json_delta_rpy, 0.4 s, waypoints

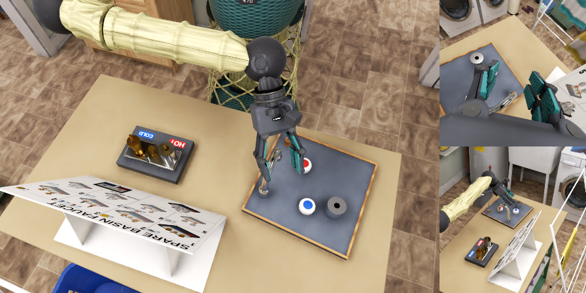R 792 152 190, 59 27 -76, 40 -91 0, 61. Camera 1110 117 834, -47 -14 -87, -17 98 -7

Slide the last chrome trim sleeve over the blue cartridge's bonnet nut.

{"arm": {"position": {"x": 23.1, "y": 132.9, "z": -61.4}, "rotation": {"roll": 0.2, "pitch": -0.6, "yaw": 8.6}}}
